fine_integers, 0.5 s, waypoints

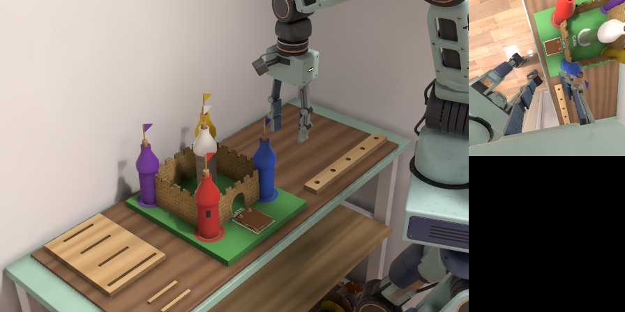R 367 -6 274, 1 0 -100, 92 -40 1, 60. Base. Camera 96 1203 986, 26 -80 -54, -95 -30 -2
36717,-645,27395,26252,17130,88,6036,0,0,0

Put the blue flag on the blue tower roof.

35723,392,27826,26258,17147,62,6036,3,-2,-1
